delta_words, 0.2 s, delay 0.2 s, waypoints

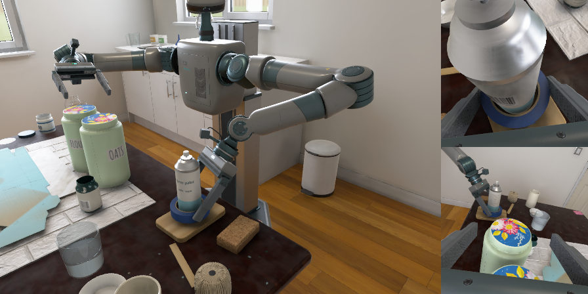R -457 261 1022, 54 37 -76, -78 -10 -61, 128. L -100 514 719, -57 76 -31, -47 0 88, 111. Camera 562, -1 42 91, 100 2 0

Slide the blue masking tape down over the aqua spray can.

R right 0 tipaway 0 L down 12 tipaway 0 close 10
